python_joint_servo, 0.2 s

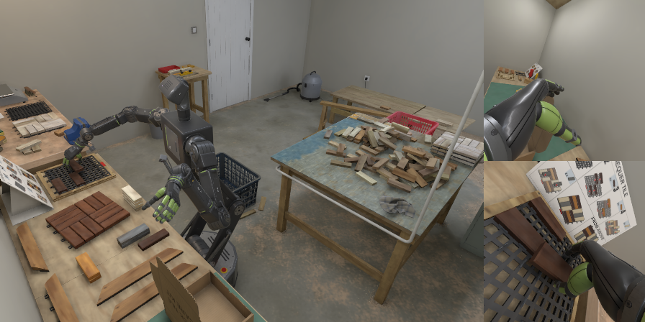R joints 59 72 -73 71 76 -35 -14, 540 -563 78, 7 -29 -95, 98 21 1, 42, tips 15 18 124, 24 75 126, 7 75 125, -10 43 56, -22 42 51. L joints 9 42 33 143 0 -91 89, 391 500 414, 92 20 -34, 8 -94 -34, 96, tips 15 12 123, 21 -106 124, 4 -106 125, -13 -107 122, -28 -104 102. Torso joints 461. Base. Camera 589 1326 1126, -48 -69 -54, -83 56 1
right.servo_j([1.034, 1.255, -1.274, 1.244, 1.334, -0.610, -0.249])
right.gripper.move(0.042)
right.move_thumb(0.015, 0.018, 0.124)
right.move_index(0.024, 0.075, 0.126)
right.move_middle(0.007, 0.075, 0.125)
right.move_ring(-0.010, 0.043, 0.056)
right.move_little(-0.022, 0.042, 0.051)
left.servo_j([0.149, 0.732, 0.577, 2.502, 0.006, -1.588, 1.561])
left.gripper.move(0.096)
left.move_thumb(0.015, 0.012, 0.123)
left.move_index(0.021, -0.106, 0.124)
left.move_middle(0.004, -0.106, 0.125)
left.move_ring(-0.013, -0.107, 0.122)
left.move_little(-0.028, -0.104, 0.102)
torso.move(0.461)
base.move(0.000, 0.000, 0.000)

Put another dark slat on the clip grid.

right.servo_j([1.010, 1.252, -1.244, 1.098, 1.462, -0.596, -0.410])
right.gripper.move(0.027)
right.move_thumb(0.016, 0.039, 0.119)
right.move_index(0.023, 0.064, 0.124)
right.move_middle(0.006, 0.064, 0.122)
left.servo_j([0.149, 0.732, 0.576, 2.502, 0.005, -1.587, 1.561])
